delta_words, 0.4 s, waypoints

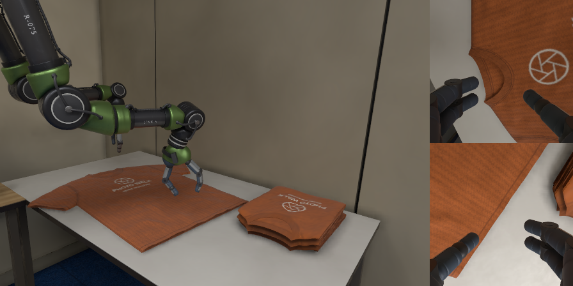R -78 377 920, 27 96 -1, 96 -27 -3, 55, tips 0 -36 145, 12 36 146, -12 36 146. L -427 353 1346, -12 96 23, 43 26 -86, 54, tips 0 36 145, 12 -36 146, -12 -36 146. Base. Camera 510, 1 24 97, 100 -4 0

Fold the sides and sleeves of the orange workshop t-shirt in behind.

R left 9 down 6 near 13 tipaway 1 cw 19 tipleft 4 close 23t500507499i500494499m500494499 L left 27 down 14 near 15 tipnear 3 ccw 17 tipright 2 close 6t500499501i500502500m500502500
